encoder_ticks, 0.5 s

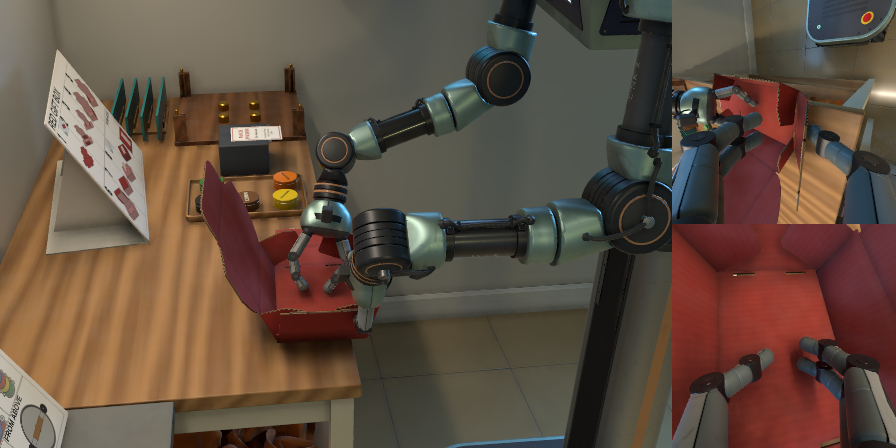R joints 7 -10 64 30 -62 -8, 471 -19 21, 19 58 -79, 98 -12 15, 25, tips 0 -19 143, 12 24 146, -12 21 145. L joints 0 12 90 50 -88 -92, 422 165 117, 3 -62 -79, 4 79 -61, 46, tips 0 32 145, 12 -31 147, -12 -30 146. Torso joints 915. Base. Camera 554 1179 834, -8 -86 -50, -100 10 0
2125,1937,2781,2385,1347,1957,25,0,-19,143,12,24,146,-12,21,145,2045,2181,3077,2614,1046,1002,46,0,32,145,12,-31,147,-12,-30,146,915,0,0,2048

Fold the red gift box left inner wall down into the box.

2130,1940,2759,2387,1353,1954,32,0,-25,145,12,24,146,-12,24,147,2050,2227,2991,2664,1091,937,44,0,30,145,12,-31,146,-12,-31,146,914,0,0,2048
